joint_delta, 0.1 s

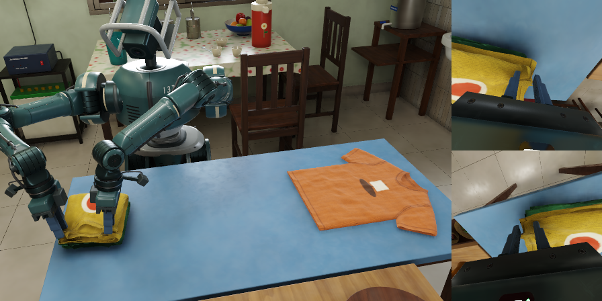R joints 100 45 -97 87 100 -82 -53, 533 -219 878, 7 14 -99, -99 -7 -8, 28. L joints 117 -9 -128 62 -43 60 146, 529 -91 878, 10 -16 -98, 99 6 9, 28. Torso joints 266. Base. Camera 1337 203 1578, -86 3 -52, 5 100 -4

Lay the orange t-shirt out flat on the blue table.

R500491503485502496494508 L496498502486501508491508 B500500500
